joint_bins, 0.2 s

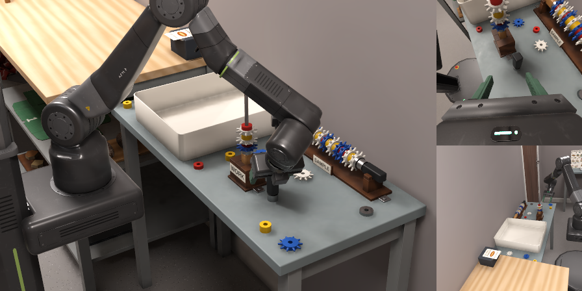R joints 51 50 74 34 82 45, 412 -323 113, 22 62 -75, 94 -33 0, 72. Torso joints 422. Base. Camera -380 -1478 979, 43 76 -49, 86 -51 -4

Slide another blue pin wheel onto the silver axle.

138 145 108 122 137 119 167 128 128 128 128
